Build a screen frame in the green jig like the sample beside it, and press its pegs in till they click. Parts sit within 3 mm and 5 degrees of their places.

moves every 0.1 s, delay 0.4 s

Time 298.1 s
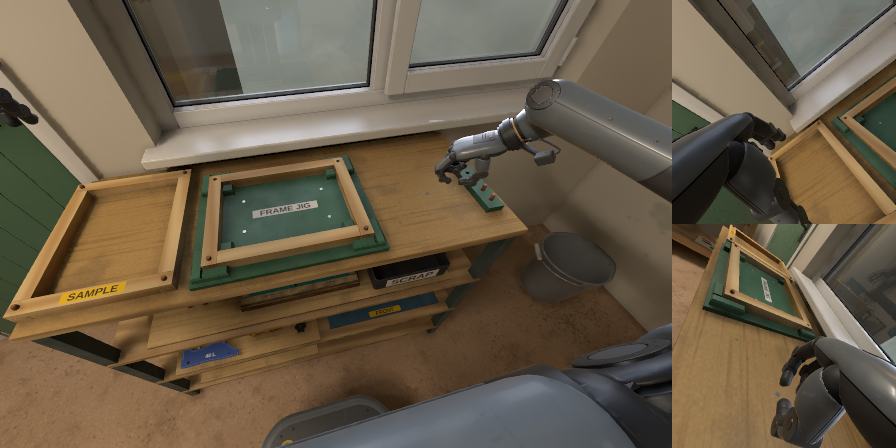C550 R570605372495600501406494534005t517531607i525562609m506544575r487540567e617553280 L389544322501600500525500403096t517513622i529394623m506393625r482393621e370550230 E486550

R514512505
R506510502
hold
R500502500
hold
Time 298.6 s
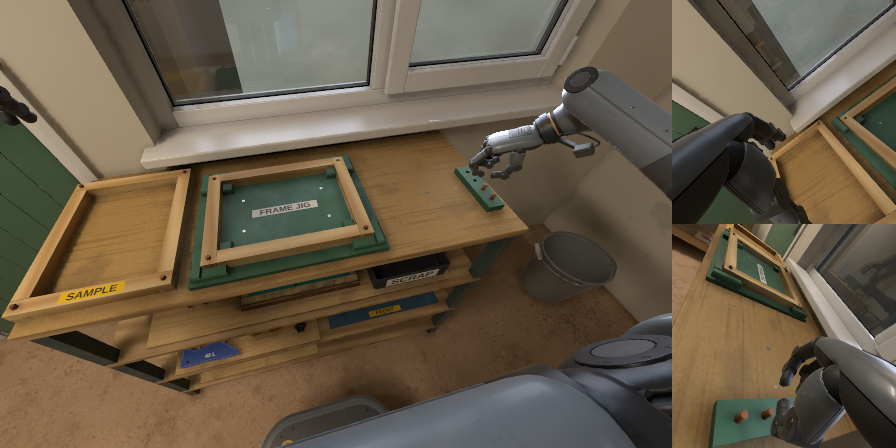C550 R591607379495600501406495534005t517531607i525562609m506544575r487540567e614557286 L389544322501600500525500403096t517513622i529394623m506393625r482393621e370550231 E486550

hold
R500504499500501500500
R500509499
R500513500
R500513500
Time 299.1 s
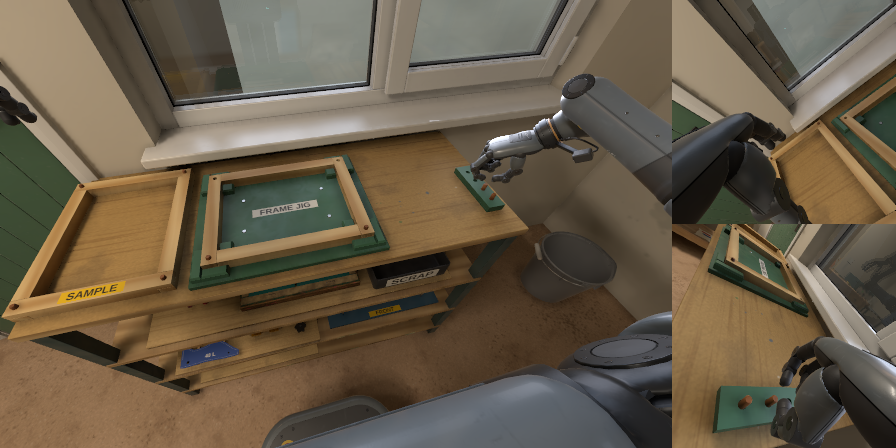C550 R593610380495600501406495534005t517531607i525562609m506544575r487540567e613559287 L389544322501600500526500403096t517513622i529394623m506393625r482393621e370550231 E486550

R500510500
R500506500t500501500i500498500
Rt500503500i499496500
R500500500t500503500i499496500
R501499500t500503500i499495500
